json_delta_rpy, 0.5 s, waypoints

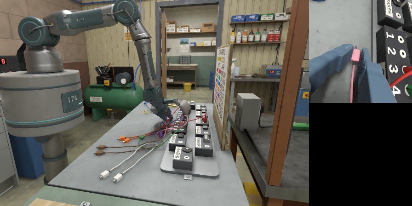R 588 267 879, 24 68 -69, 97 -15 19, 16. Base. Camera 735 -749 1237, -22 94 -25, 97 22 -2

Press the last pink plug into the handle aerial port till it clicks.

{"arm": {"position": {"x": -0.2, "y": -0.4, "z": 0.3}, "rotation": {"roll": -0.2, "pitch": 0.1, "yaw": 0.3}, "grip": 0.35}, "base": {"forward": 0.5, "left": 0.0, "turn_left": 0.0}}
